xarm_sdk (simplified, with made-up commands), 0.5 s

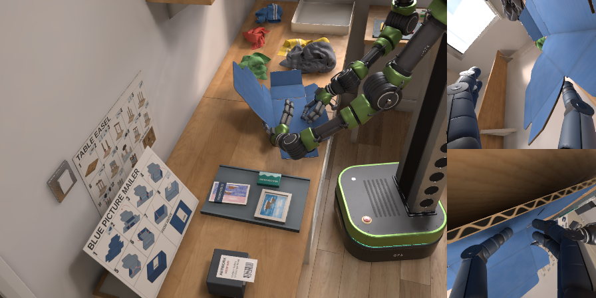R 443 -39 25, 71 45 -54, -25 88 40, 31, tips 0 -23 145, 12 25 146, -12 25 146. L 577 41 126, -3 -100 9, 68 -9 -73, 126, tips 0 76 145, 12 -74 147, -12 -74 146. Base. Camera 714 1349 1221, 5 -72 -70, -100 2 -10
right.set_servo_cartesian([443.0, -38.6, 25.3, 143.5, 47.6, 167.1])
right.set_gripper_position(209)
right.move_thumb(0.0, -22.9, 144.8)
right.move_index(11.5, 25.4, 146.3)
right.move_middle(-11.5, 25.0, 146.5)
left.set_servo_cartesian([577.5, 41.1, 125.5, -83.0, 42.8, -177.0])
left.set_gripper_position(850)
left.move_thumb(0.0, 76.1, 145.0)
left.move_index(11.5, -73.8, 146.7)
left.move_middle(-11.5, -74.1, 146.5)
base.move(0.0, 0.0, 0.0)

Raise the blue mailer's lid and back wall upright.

right.set_servo_cartesian([440.8, -39.4, 11.4, 143.0, 45.7, 166.8])
right.set_gripper_position(366)
right.move_thumb(0.0, -46.7, 147.9)
right.move_index(11.5, 25.6, 146.3)
right.move_middle(-11.5, 25.1, 146.4)
left.set_servo_cartesian([491.0, 51.4, 137.5, -75.7, 41.3, -182.4])
left.set_gripper_position(760)
left.move_thumb(0.0, 67.0, 148.5)
left.move_middle(-11.5, -74.0, 146.5)
base.move(0.0, -0.1, 0.0)
